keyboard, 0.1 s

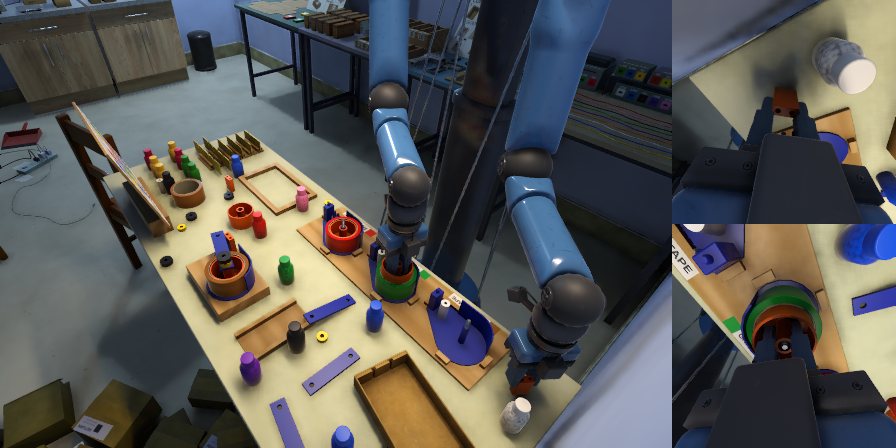R 136 633 576, 0 100 0, -92 0 -40, 20. L 338 663 338, 0 100 0, -100 0 -5, 27. Base. Camera 694, 0 66 75, 100 0 0

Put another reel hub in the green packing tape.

R> f6 x20 L> x26
